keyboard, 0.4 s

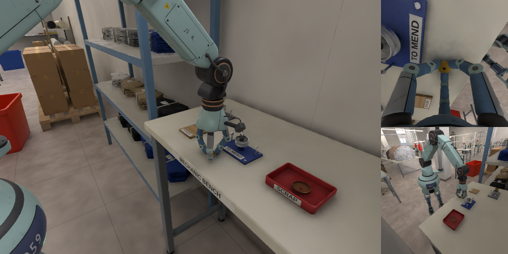R 54 374 554, -1 100 0, -95 0 -32, 19, tips 0 -18 146, 15 9 146, -16 9 146. Base. Camera 390, -1 46 89, 100 3 0

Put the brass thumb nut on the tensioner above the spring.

> d1 r21 x15 index 0 0 1
